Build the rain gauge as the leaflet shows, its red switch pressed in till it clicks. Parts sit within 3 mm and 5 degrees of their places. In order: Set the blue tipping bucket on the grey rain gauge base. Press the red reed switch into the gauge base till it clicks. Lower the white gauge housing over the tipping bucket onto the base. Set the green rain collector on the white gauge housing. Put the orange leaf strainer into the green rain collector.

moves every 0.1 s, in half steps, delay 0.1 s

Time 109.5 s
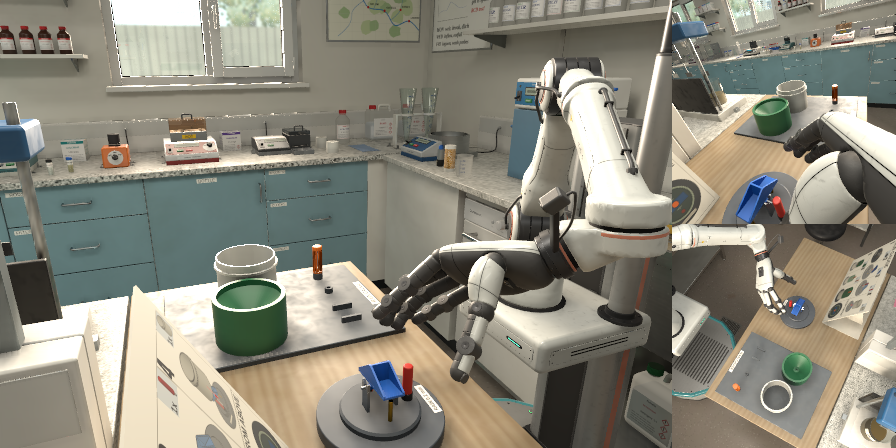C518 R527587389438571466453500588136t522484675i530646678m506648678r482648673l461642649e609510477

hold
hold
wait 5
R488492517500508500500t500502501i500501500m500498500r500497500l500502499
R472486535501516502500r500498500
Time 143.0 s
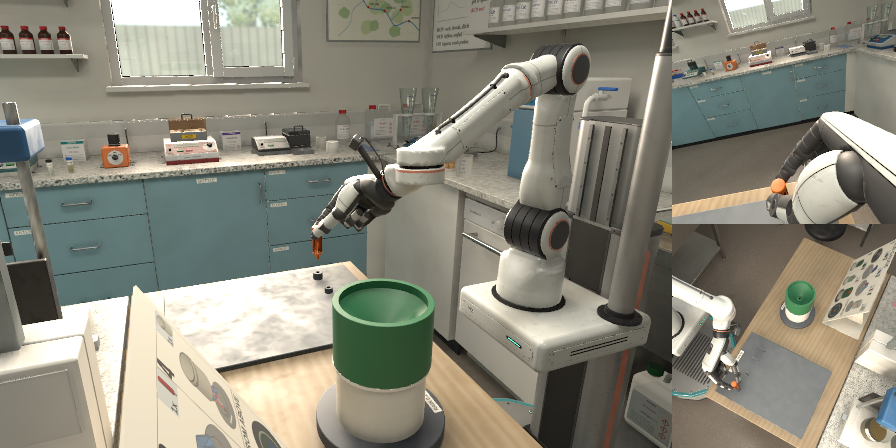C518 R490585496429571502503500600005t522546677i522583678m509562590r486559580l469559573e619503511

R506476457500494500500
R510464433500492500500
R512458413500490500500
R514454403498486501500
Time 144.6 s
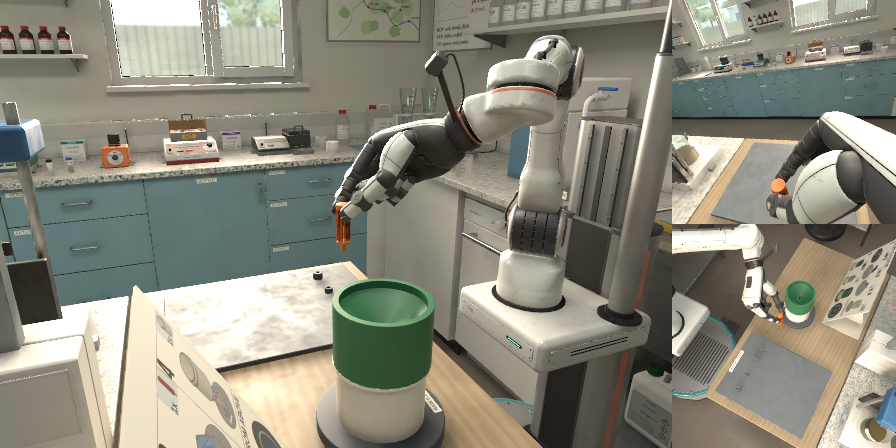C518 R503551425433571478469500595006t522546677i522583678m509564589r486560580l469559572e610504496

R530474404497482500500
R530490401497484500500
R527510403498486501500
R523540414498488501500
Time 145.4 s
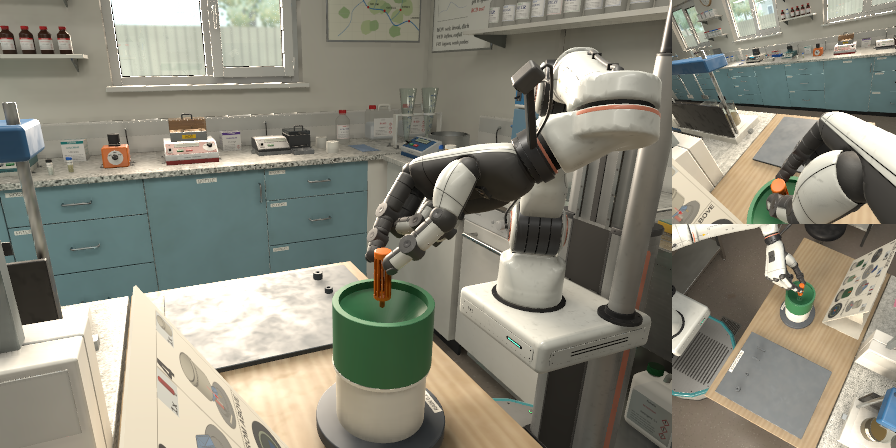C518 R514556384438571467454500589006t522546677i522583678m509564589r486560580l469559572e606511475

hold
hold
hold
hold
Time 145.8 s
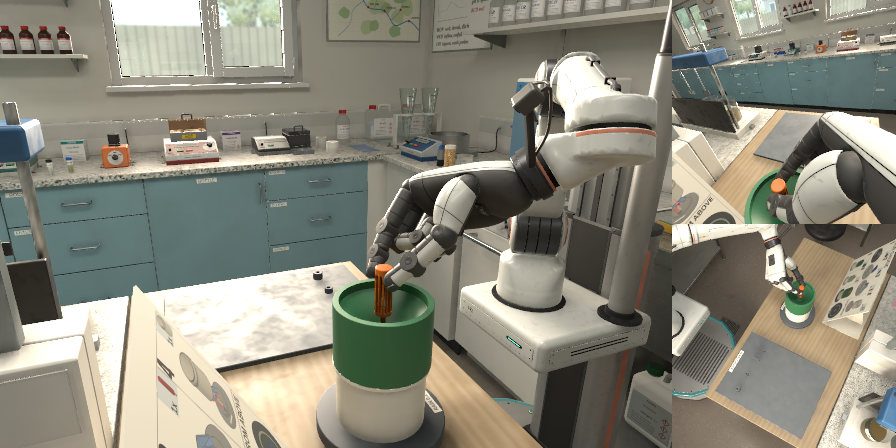C518 R514560384439571465452501588006t522546677i522583678m509564589r486560580l469559572e606511476

hold
hold
R501496504
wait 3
R500510503
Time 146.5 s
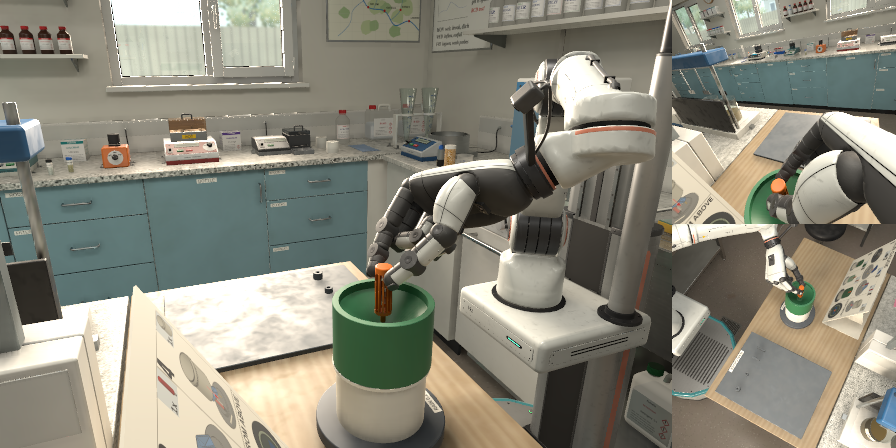C518 R514560384439571465452501588006t522546677i522583678m509564589r486560580l469559572e606511476

R500520503
R500520503498500501500
R501514504
R503510503
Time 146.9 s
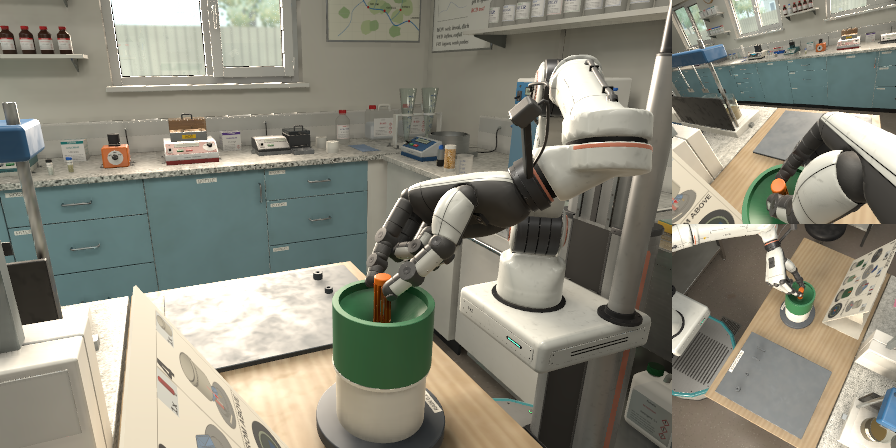C518 R514564384438570465452501588006t522546677i522583678m509564589r486560580l469559572e606511476

R501510502
R500512503
R500510503
R501504504
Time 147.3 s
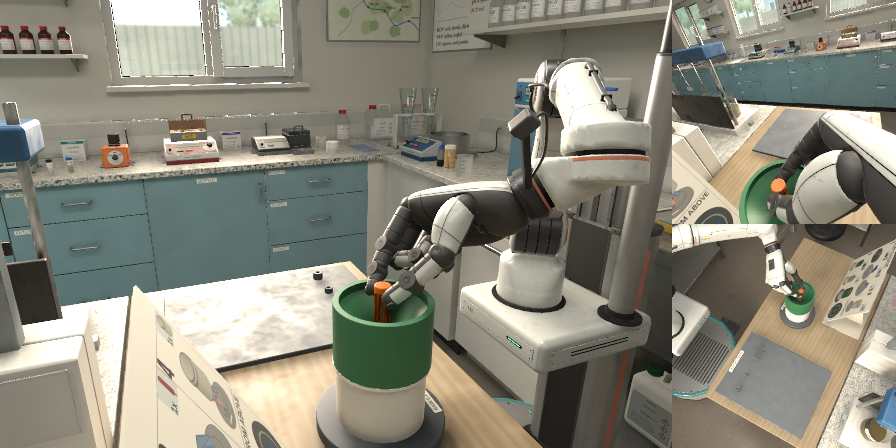C518 R514566384438570465452501588006t522546677i522583678m509564589r486560580l469559572e606511476

R503500503
hold
hold
Rt501512497i502488496
Rt500504499i500496499
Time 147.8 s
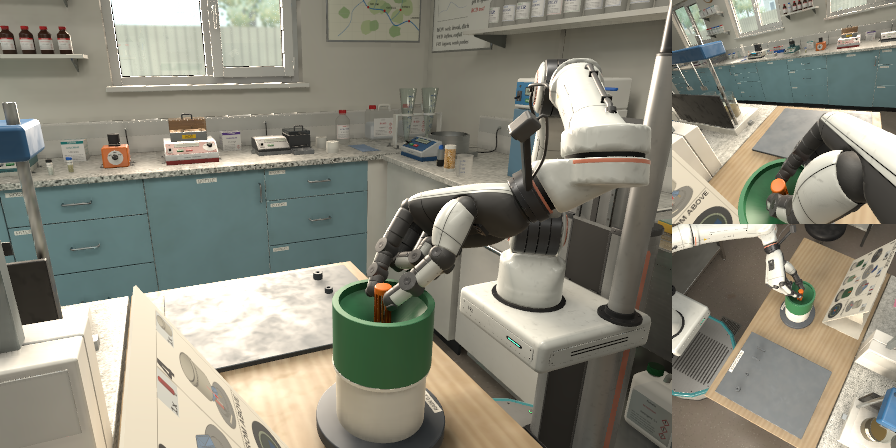C518 R514567384438570465452501588006t522546677i522583678m509564589r486560580l469559572e606511476

Rt500499500i500501500
Rt500499500i500501500
Rt500499500i500502500
Rt500498500i500502500
Rt500494500i499507500m500499502r500499502l500499502
R500498503t500489500i499512500m500500503r500498506l500500504
Rt500492500m500498510r500499505l500499505
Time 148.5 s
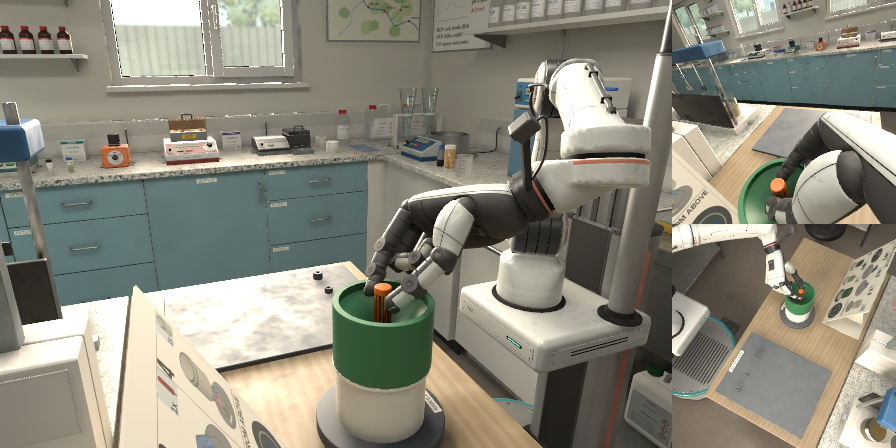C518 R514567384438570465452501588015t522540677i522590679m509563590r486559581l469559574e606511476

Rt500497500m500499506r500498509l501497507
Rm499499510l501497506
Rm499500507r500499506l501498504
Rm500500507l501500502
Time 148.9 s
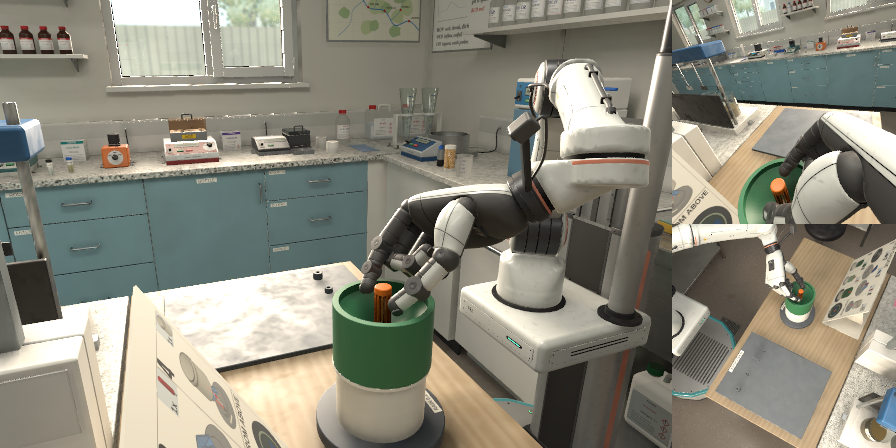C518 R514567384438570465452501588024t522535677i521598679m509561601r486557591l469556582e606511476

Ri500500499r500500502l501500502
R501494502
R504476505
R509456508l500500501
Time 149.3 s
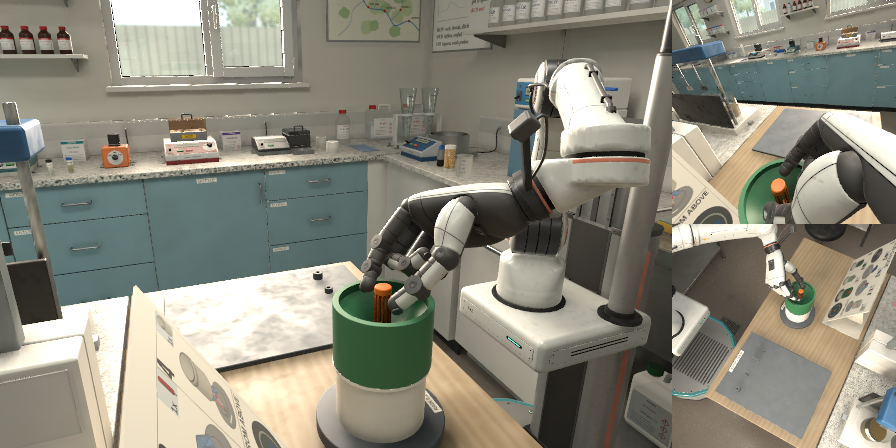C518 R514567384438570465452501588024t522535677i522598678m509562605r486557593l470556584e606511476

R514434511
R516424510
R516418510
R514418511
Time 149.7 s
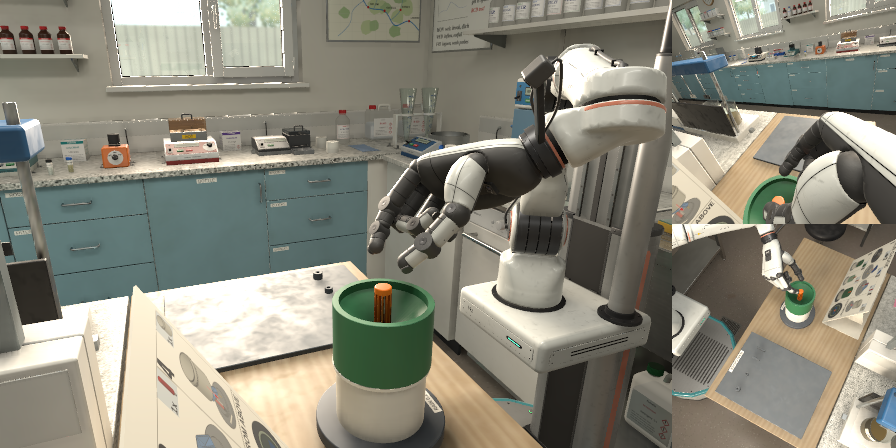C518 R517551386438571465452501588024t522535677i522598678m509562605r486557594l470556585e608509479

R514420511
R514422511
R512436508
R508454507
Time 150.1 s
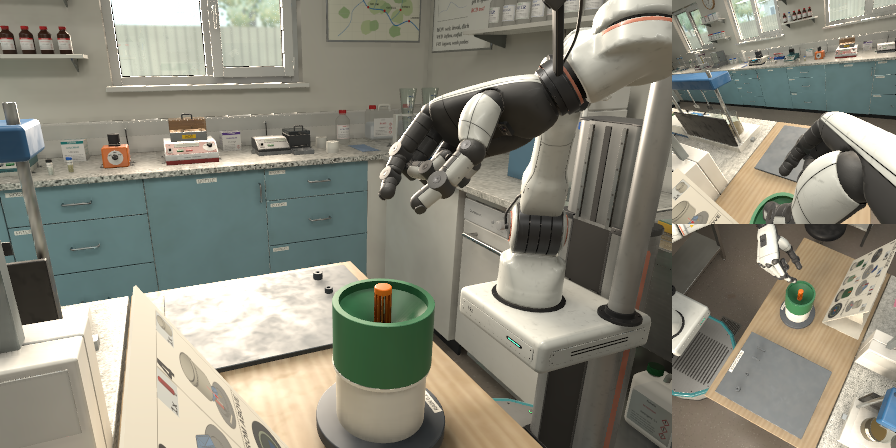C518 R521534388439571465452502588024t522535677i522598678m509562605r486557594l470556585e609509480

R504476505
hold
hold
hold
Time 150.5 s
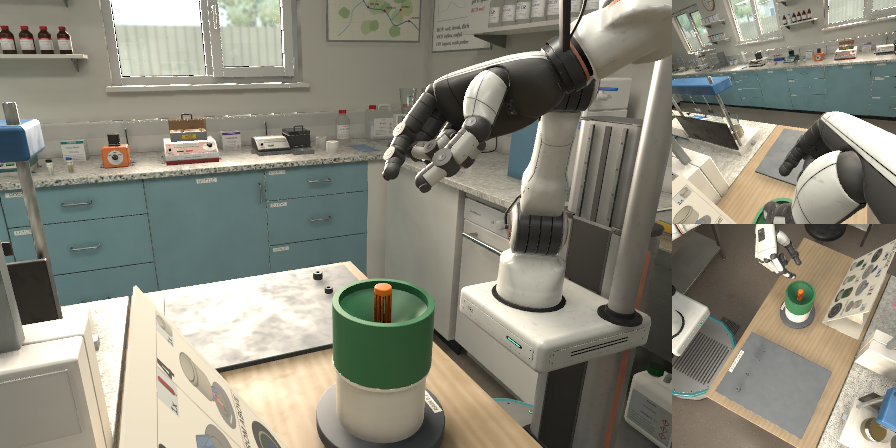C518 R522530388439571465452502588024t522535677i522598678m509562605r486557594l470556585e609509480

hold
hold
hold
hold
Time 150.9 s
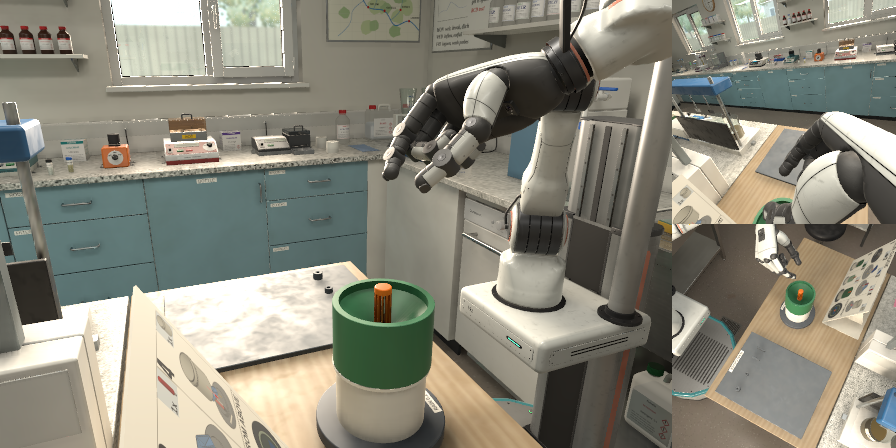C518 R522530388438571465452501588024t522535677i522598678m509562605r486557594l470556585e609509480

hold
hold
hold
hold
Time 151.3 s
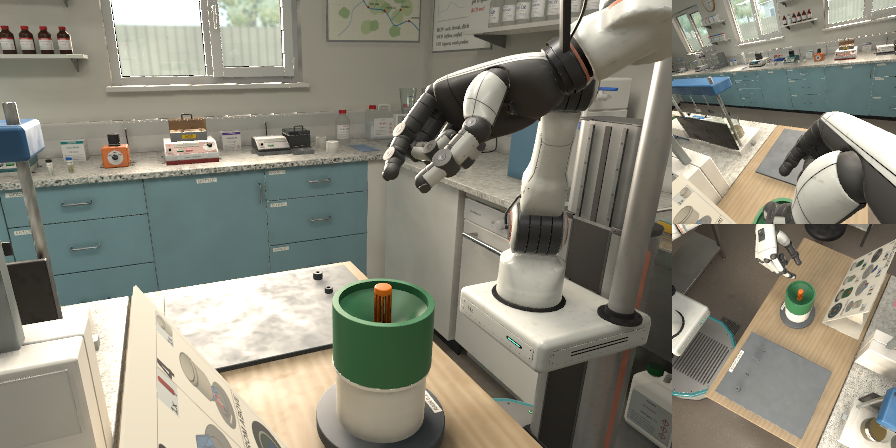C518 R522530388438570465452501588024t522535677i522598678m509562605r486557594l470556585e609509480

done
